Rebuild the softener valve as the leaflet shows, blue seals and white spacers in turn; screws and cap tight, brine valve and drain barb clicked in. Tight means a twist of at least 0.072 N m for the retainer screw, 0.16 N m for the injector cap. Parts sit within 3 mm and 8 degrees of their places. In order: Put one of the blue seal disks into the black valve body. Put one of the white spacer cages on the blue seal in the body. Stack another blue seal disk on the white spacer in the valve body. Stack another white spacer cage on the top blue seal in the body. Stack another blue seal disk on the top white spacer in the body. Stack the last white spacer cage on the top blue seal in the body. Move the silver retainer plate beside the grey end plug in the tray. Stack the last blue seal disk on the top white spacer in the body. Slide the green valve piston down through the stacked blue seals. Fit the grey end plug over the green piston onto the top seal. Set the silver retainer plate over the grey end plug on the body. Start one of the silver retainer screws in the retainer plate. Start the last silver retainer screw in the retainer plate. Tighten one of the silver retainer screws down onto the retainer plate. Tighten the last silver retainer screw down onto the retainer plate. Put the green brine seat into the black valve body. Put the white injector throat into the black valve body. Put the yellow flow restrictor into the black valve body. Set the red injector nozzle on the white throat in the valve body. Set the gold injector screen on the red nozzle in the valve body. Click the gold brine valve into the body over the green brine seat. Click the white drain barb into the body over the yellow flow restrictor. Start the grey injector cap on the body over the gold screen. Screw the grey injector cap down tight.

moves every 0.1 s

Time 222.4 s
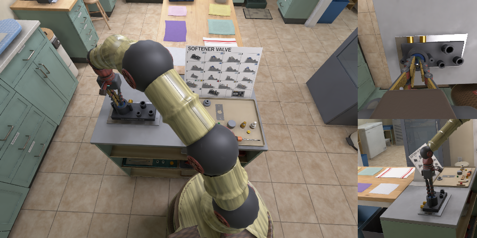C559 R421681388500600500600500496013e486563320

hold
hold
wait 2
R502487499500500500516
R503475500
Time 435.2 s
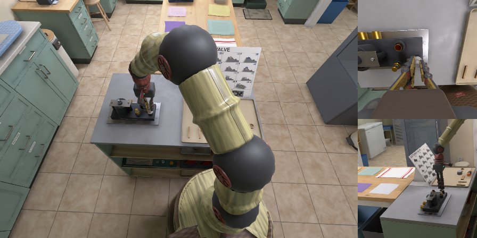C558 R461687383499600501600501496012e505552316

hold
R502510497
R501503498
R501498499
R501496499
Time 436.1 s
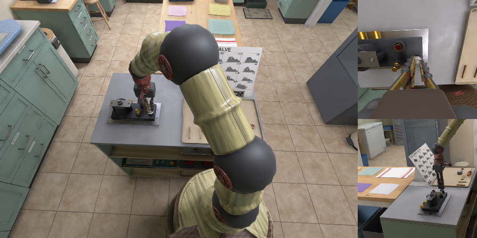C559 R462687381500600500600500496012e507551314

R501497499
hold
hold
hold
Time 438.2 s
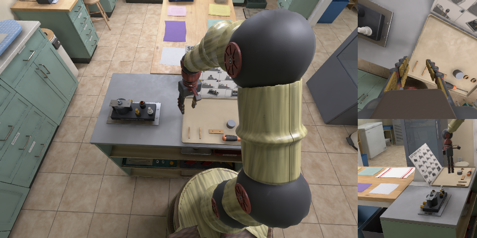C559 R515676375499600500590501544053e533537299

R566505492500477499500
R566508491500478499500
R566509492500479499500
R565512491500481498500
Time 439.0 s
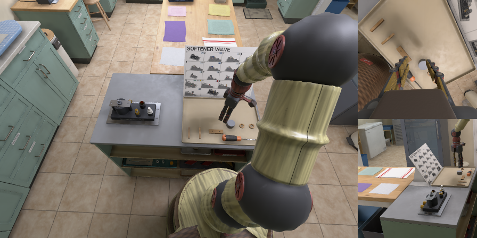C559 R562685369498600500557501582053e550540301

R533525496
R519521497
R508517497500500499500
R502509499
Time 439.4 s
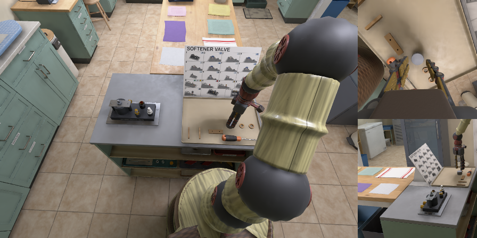C559 R574694368499600500553500585053e555544306

hold
hold
hold
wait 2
R498498499
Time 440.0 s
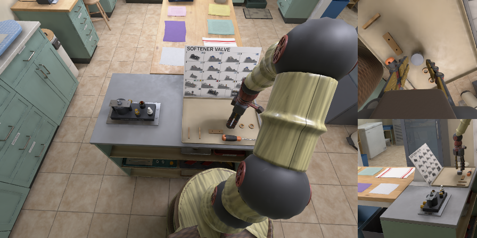C559 R574696368500600500553500585053e556545307

hold
R498498498
hold
hold
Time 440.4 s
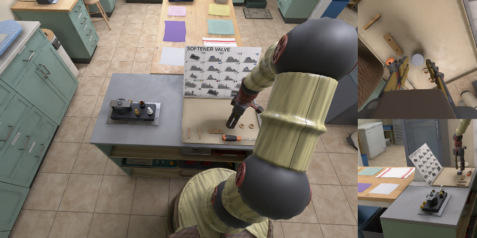C559 R574696368500600500553500585053e555544307

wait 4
R499507500
R499514501
R499517500
R499511500
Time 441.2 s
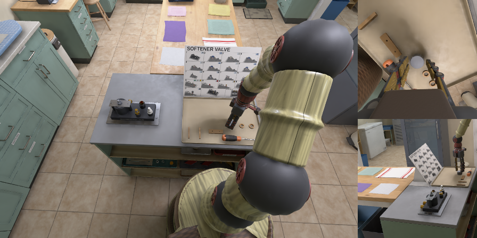C559 R574701369500600500553500585053e556547311

R499505498
hold
hold
hold
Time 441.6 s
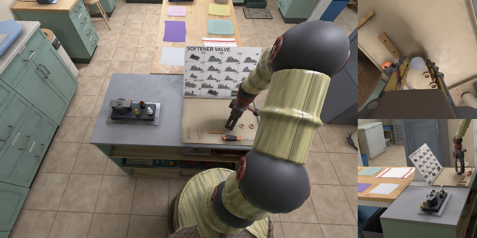C559 R573703368500600500553500585053e556548311

hold
R500499499500500500485
hold
hold
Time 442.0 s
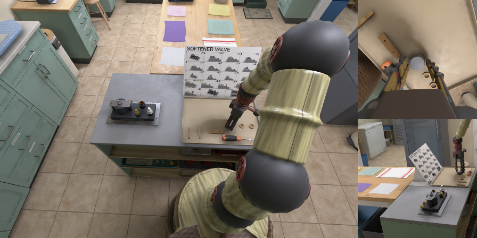C559 R574703368500600500553500585053e557548312

R499498499
hold
hold
hold
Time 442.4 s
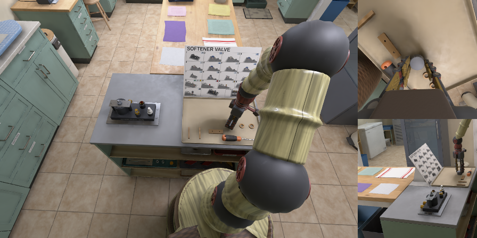C559 R574703368500600500553500585042e557548312

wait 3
R496488499
R491476501500499500500
R475466504500492500500
R459466507500484500500
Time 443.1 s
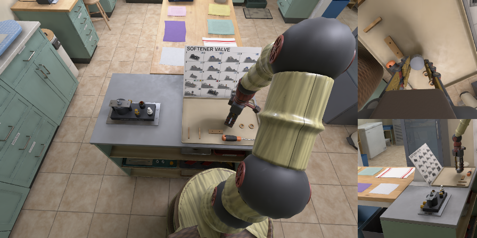C559 R569695369500600500550500587042e553544307

R445469510500475500500
R439473512500468501500
R436478512499462501500
R436481513500459501500
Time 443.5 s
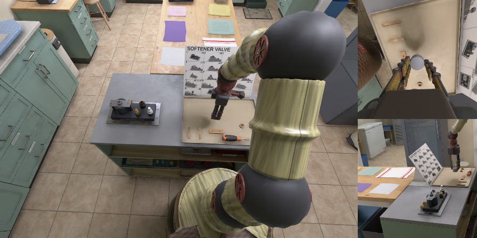C559 R547684374501600500511500599042e543540302

R435484512500456501500
R435485513500453502500
R434487512500452502500
R434489513500451502500
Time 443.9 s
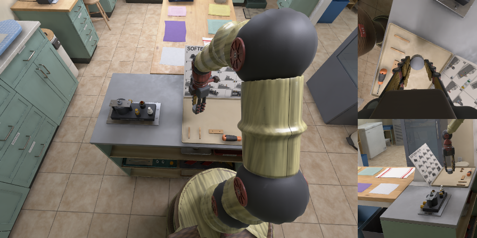C559 R524679379501600500458500591042e534539303

R434490513500451501500
R434490514500452501500
R434492513500454501500
R434494513499456502500
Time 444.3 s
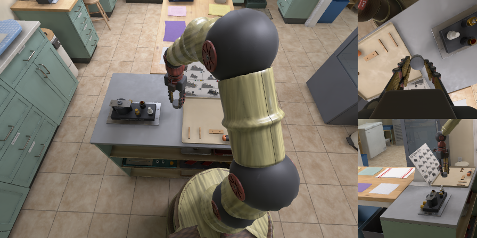C559 R494675384501600500408501538042e524542307

R434496513500459502500
R434498513500463502500
R436499513500468501500
R439501512500474501500
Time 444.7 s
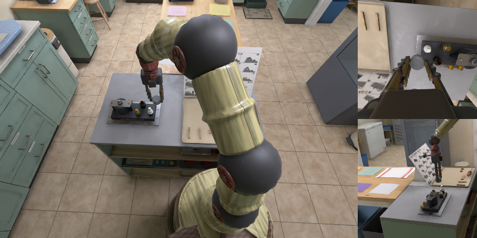C559 R471674389501600500400501492042e511548314

R447505511500484501500
R458509508
R474511505
R487511503
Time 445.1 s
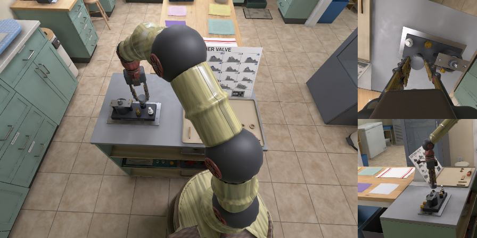C559 R451677393501600499404501473042e502555319

R497507501
hold
R501499499
hold
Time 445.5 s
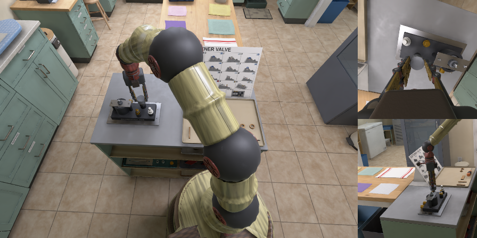C559 R449680393500600500404500474042e501556320

hold
hold
hold
R503498500
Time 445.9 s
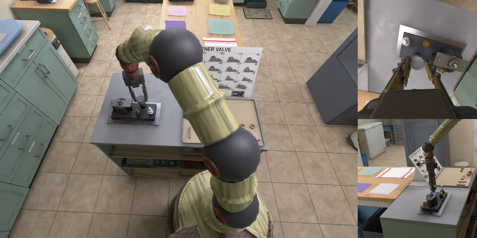C559 R449680393500600500404500474042e501556320

R504498500
hold
hold
hold
R501504499
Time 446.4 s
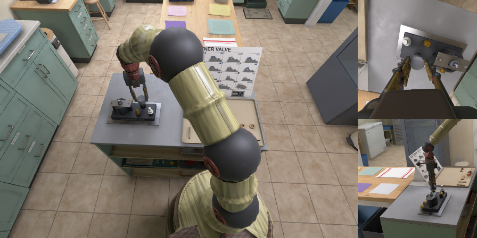C559 R450680393500600500404500474042e501556320

R501509499
R501511499
R501507499
R502505499
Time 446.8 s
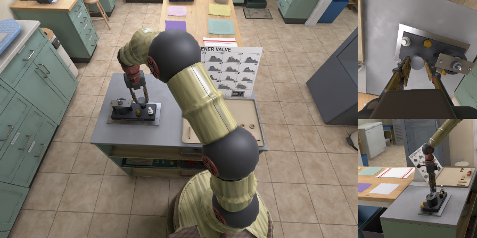C559 R449684393501600500404500474042e500558321

R502505499
hold
hold
hold
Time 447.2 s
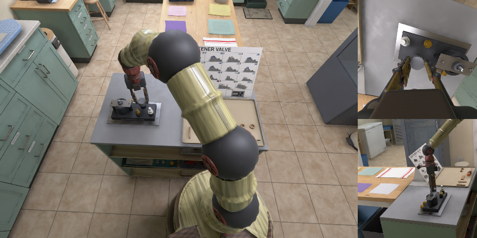C559 R449685394500600500404500474042e500558322

R502499498500517500500
R502499498500536500500
R502499498500550500500
R502499498500557500500
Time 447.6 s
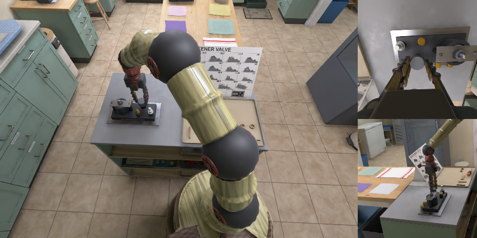C559 R449685394500600500401500514042e500558321

R502499498500560500500
R502499498500561500500
R502499498500561500500
R501499498500562499500
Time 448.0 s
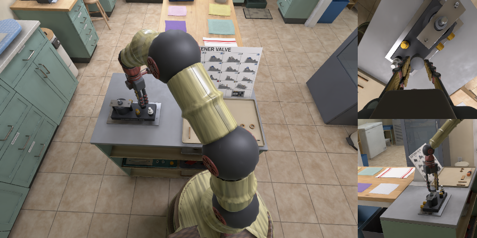C559 R449685394500600500444500583042e500558321

R501499498500562499500
R501499498500561500500
R501499498500561500500
R501499498500561500500
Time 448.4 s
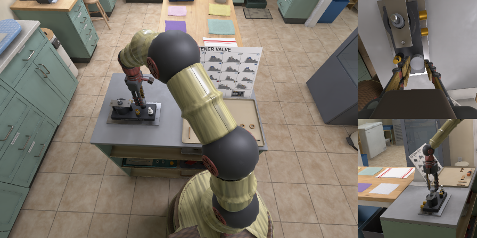C559 R449686394500600500524500597042e499558321

R501499498500561500500
R501499499500561500500
R501499499500561500500
R501499499500562500500
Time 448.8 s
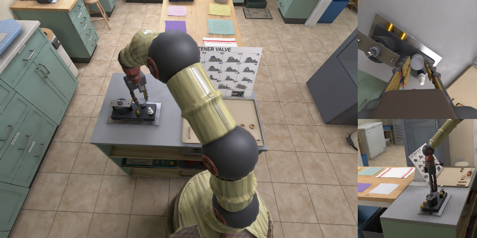C559 R449686394500600500589500546042e499559322

R501499499500561500500
R501499499501561500500
R501499499501560500500
R501499499500561500500
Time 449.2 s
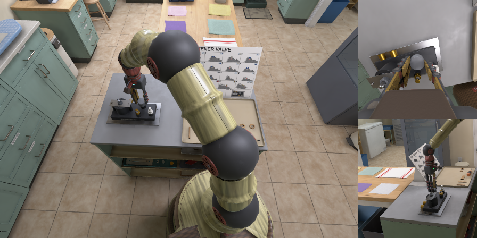C559 R449686394500600501593500464042e500558322

R501499499500561500500
R501499499500561500500
R501499499500560500500
R501499499500560500500
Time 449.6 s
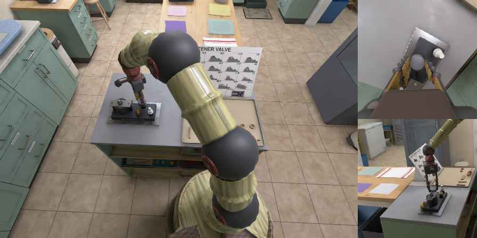C559 R449686394500600500535500406042e500559322

R501499499500561500500
R502499499500560500500
R502499499500555500500
R502499499500546500500
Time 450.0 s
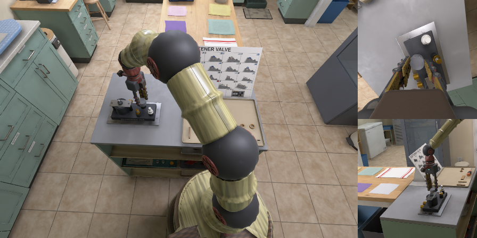C559 R449686394500600500456500410042e500558322

R502499499500529500500
hold
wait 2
R502499499500500500510
R502499499500500500507
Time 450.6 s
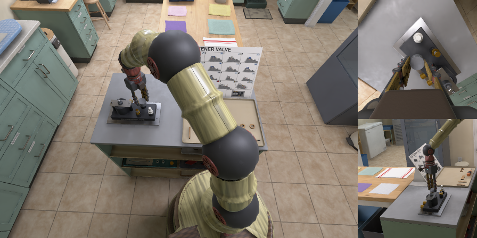C559 R449686394500600500434500425042e500558322

hold
hold
hold
hold
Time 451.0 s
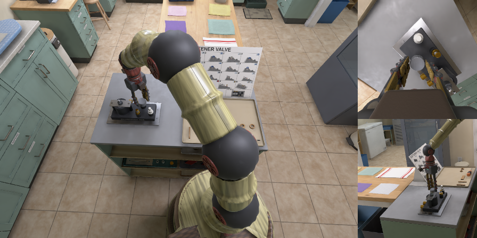C559 R450686393500600500434500425049e500559322

R500498500500490500500
R500497500500473500500
R501497499500456500500
R502498499500446500500
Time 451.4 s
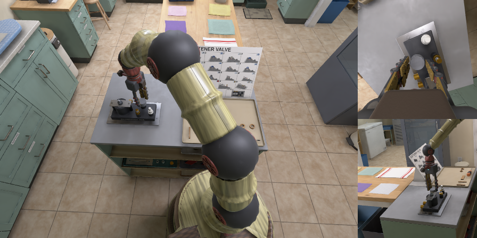C559 R449686394500600500462500407049e500559322

R502498499500441500500
R501498499500439500500
R501498499500438500500
R501499499499438500500
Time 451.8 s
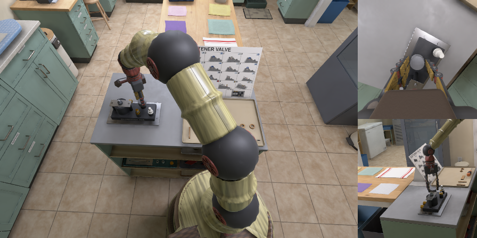C559 R449686393500600501543500410049e500559322

R501498500499438500500
R501498500500439501500
R502498499500439501500
R502498498500438500500
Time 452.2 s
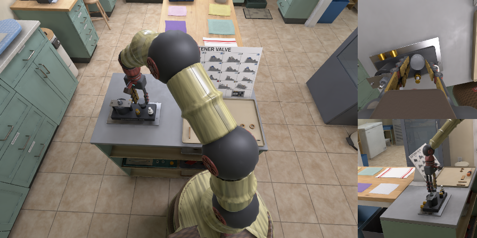C559 R449686393500600500599500484049e500558322

R501498499500438500500
R501498500500438500500
R502499500500439500500
R502498499500439500500
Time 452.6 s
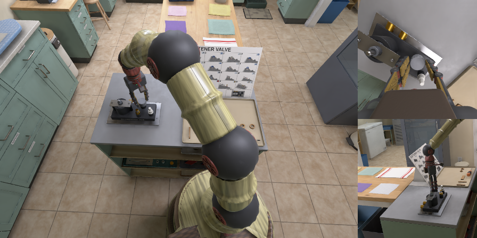C559 R449686394500600500576500565049e500559322

R501498499499439500500
R501498499500438500500
R501498499500438501500
R502499499500438501500
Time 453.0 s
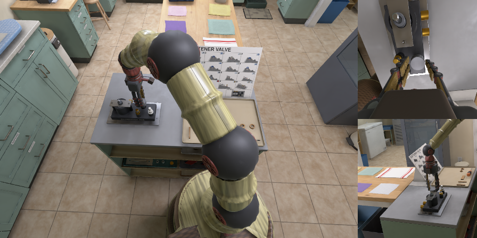C559 R449686393500600500501500600049e500559322

R502498500500439500500
R501498499500439500500
R501498499500438500500
R501498499500438500500
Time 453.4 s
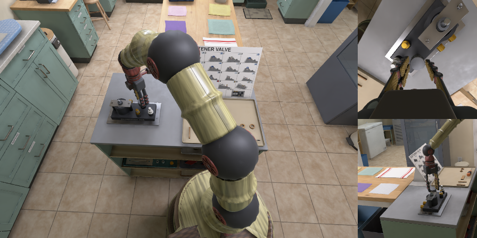C559 R449686393500600500432500574049e500559322

R502498499500438500500
R501498499500439501500
R501498499500442501500
R502498500500447500500
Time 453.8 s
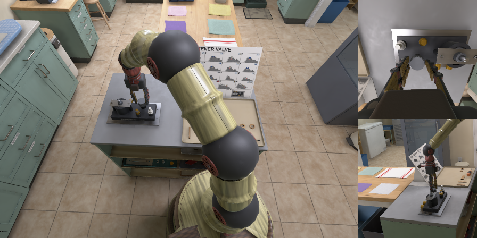C559 R449686393500600500401500489049e500559322

R502498500500461500500
R501498499500481500500
R501499499500495500500
hold
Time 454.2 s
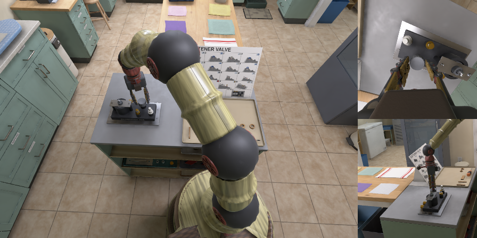C559 R449686393500600500407500464049e500559322

hold
R501498499500500501489
hold
R502498499500500500500
hold
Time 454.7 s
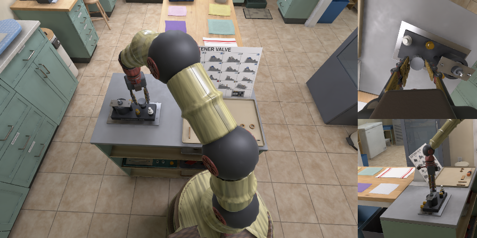C559 R449686393500600500407500464046e500559322

hold
hold
R502498500500503500500
R502498500500518500500
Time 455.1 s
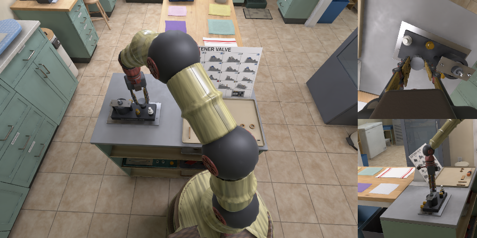C559 R449686394500600500406500465042e500559322

R502498500500536500500
R502498499500550500500
R502498499500558500500
R502498499500561500500
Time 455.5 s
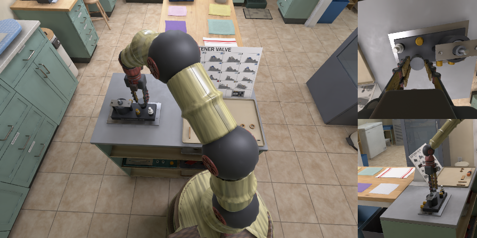C559 R450686393500600500403500525042e500559322

R502498499500562500500
R502498499500562499500
R502498499500563499500
R502499499500563499500
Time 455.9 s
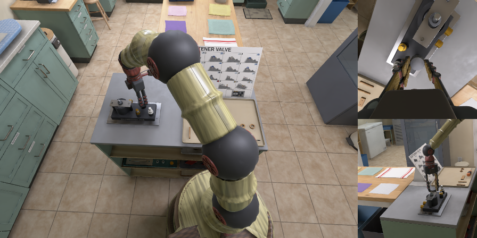C559 R449686393500600500456500590042e500559322

R502499499500562500500
R502499499500562500500
R502499499500562500500
R502499499500562500500
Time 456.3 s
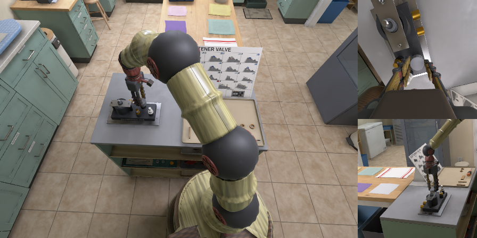C559 R449686394500600500540500592042e500559322

R502499498500561500500
R502499498500561500500
R501499498500562500500
R501499498500562500500
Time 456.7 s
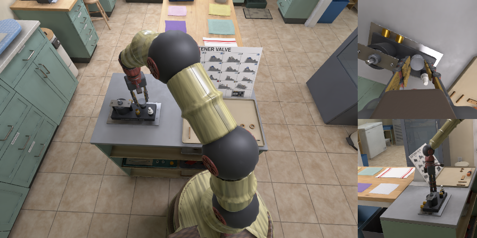C559 R449686394500600500591500540042e500559322

R501499498500562500500
R501499499500562500500
R501499499500562500500
R501499499500561500500
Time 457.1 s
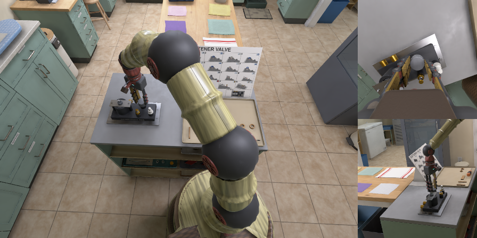C559 R449686394500600501585500447042e499559322

R501499499500561500500
R501499499500562500500
R501499499500562500500
R501499499500562500500
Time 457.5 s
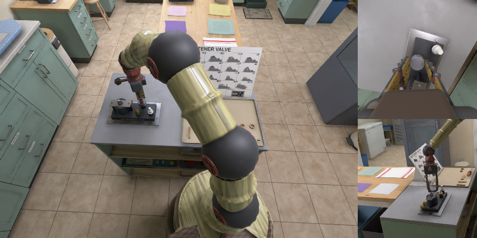C559 R449687394500600501516501401042e499559322

R501499499500561500500
R501499499500556500500
R501499499500547500500
R501499500500529500500
